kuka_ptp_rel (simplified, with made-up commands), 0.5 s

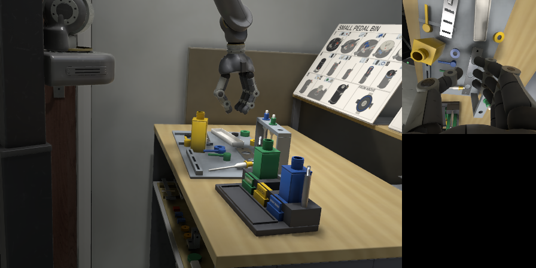R joints 34 34 20 111 -31 38 11, 565 -162 988, 8 -3 -100, 93 -36 9, 22, tips 0 -26 176, 30 19 178, 0 19 178, -30 19 178. Torso joints 866. Base. Camera -450 -1146 1234, 64 73 -24, 76 -65 6

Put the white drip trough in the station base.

PTP_REL {A1 -15.17, A2 6.90, A3 -1.61, A4 -7.49, A5 -4.20, A6 0.62, A7 14.65}
GRIP(19.6)
SET_thumb({thumb_x 0.0, thumb_y -1.2, thumb_z 2.5})
SET_index({index_x 0.0, index_y 4.9, index_z 1.6})
SET_middle({middle_x 0.0, middle_y 5.0, middle_z 1.6})
SET_ring({ring_x 0.0, ring_y 4.7, ring_z 1.4})
